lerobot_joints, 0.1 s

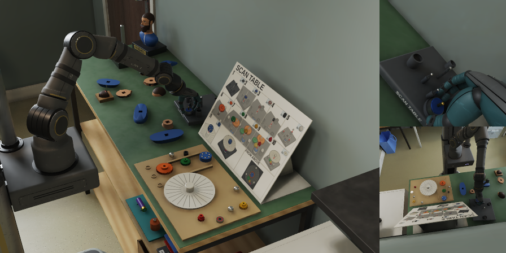R joints -39 37 -38 97 48 20 -27, 593 85 41, 1 2 -100, 100 1 1, 35, tips 12 15 104, 20 63 105, 5 62 105. Torso joints 517. Base. Camera -102 -1350 1037, 36 75 -56, 90 -44 0
{"j1.pos": -38.5, "j2.pos": 37.4, "j3.pos": -38.0, "j4.pos": 96.8, "j5.pos": 48.4, "j6.pos": 19.7, "j7.pos": -27.3, "grip.pos": 43, "thumb_x.pos": 12.2, "thumb_y.pos": 15.2, "thumb_z.pos": 104.4, "index_x.pos": 20.3, "index_y.pos": 63.2, "index_z.pos": 105.3, "middle_x.pos": 5.2, "middle_y.pos": 62.2, "middle_z.pos": 105.4, "t1.pos": 516.6, "forward.pos": 0.0, "left.pos": 0.0, "turn_left.pos": 0.0}

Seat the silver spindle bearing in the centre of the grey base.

{"j1.pos": -39.4, "j2.pos": 37.1, "j3.pos": -39.2, "j4.pos": 96.3, "j5.pos": 47.6, "j6.pos": 20.7, "j7.pos": -26.3, "grip.pos": 43, "thumb_x.pos": 12.3, "thumb_y.pos": 14.9, "thumb_z.pos": 104.1, "index_x.pos": 20.5, "index_y.pos": 62.7, "index_z.pos": 105.5, "middle_x.pos": 5.2, "middle_y.pos": 62.4, "middle_z.pos": 105.0, "t1.pos": 516.6, "forward.pos": 0.0, "left.pos": -0.1, "turn_left.pos": 0.0}
